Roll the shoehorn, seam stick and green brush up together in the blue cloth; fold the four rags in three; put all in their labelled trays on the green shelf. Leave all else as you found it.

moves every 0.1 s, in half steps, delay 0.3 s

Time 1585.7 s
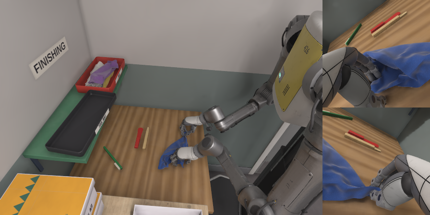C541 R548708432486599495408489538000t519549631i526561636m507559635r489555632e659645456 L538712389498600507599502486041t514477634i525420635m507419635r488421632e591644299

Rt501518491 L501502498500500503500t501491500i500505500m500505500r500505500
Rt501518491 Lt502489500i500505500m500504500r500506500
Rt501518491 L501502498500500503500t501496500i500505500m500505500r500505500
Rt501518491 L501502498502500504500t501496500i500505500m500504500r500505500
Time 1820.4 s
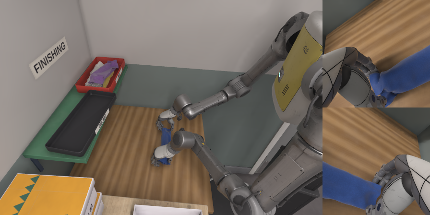C541 R518708442514599493404515525046t514520634i525582635m507582635r489582631e620640464 L514708387516599505599484494040t514477634i525421635m507421635r489421631e580644309

R506490499500500510500i500502500m500502500r500502500 L506492499501500508500t500502500i500498500m500498500r500498500
R506490499500500510500t500497500i500503500m500503500r500503500 L506490499503500510500t499504500i500495500m500496500r500496500
R506490499503500510500 L506490499501500511500t500502500i500498500m500499500r500499500
R506488499503500510500t500497500i500503500m500503500r500503500 L506490499500500510500t499504500i500495500m500496500r500496500
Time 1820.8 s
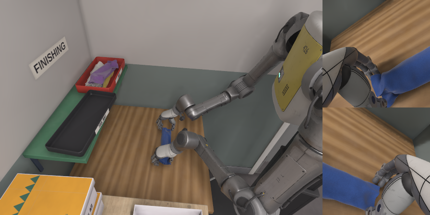C541 R519707442506600494404508525054t513516634i525586635m507586635r488587631e624641464 L514706387508600505600492494050t513482634i525417635m507416635r489415631e583644308

R504490498501500508500m500502500 L503490500499500507500t499504500m500496500r500496500
L503494500m500497500
hold
R500498500
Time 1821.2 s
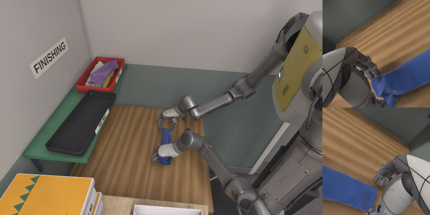C541 R519704442499600495403501525060t512513634i525589635m507589635r488590631e628642463 L515704387501600506600499494057t513486634i525412635m507412635r489412631e585644307

hold
R502502501t500498500i500501500m500502500r500501500 L501502498502500501500t500501499i500498500m500498500r500498500
R502508501500498500500 L501510498
R502514501499496502500t500497500i500503500m500503500r500503500 L501514498t500503500i500497500m500497500r500497500
